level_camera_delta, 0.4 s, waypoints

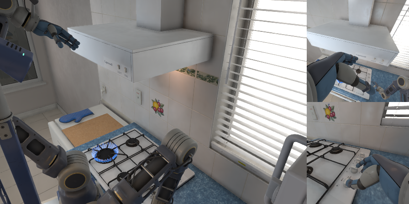R 23 931 784, -47 69 55, 77 0 64, 29, tips 12 10 104, 13 68 105, 5 37 63, -9 34 55. L -295 183 772, 71 65 -27, -21 -17 -96, 81, tips 13 10 103, 18 -89 104, 3 -89 105, -11 -90 102. Camera 1041, 0 47 88, 100 -1 0

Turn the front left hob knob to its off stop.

R481566524500500500501t500500500i500500500m500500499r500500500 L500500500500500500500
